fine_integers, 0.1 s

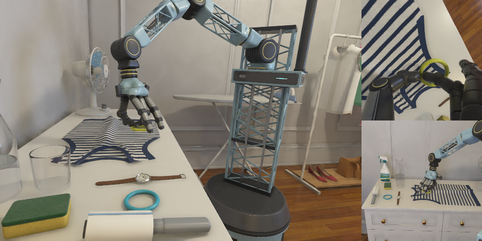R 828 -236 879, 0 17 -98, -1 98 17, 4, tips 0 -16 158, 30 98 174, 0 11 160, -30 98 175. Camera 1367 308 1084, -82 -52 -23, -55 83 6
82835,-23571,87906,-195,31262,2745,391,0,-1575,15796,3034,9819,17445,0,1146,16019,-3034,9826,17463

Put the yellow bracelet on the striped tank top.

80517,-28372,87785,-157,31334,2788,0,0,-1272,15598,3034,9972,17379,0,546,15619,-3034,9926,17463
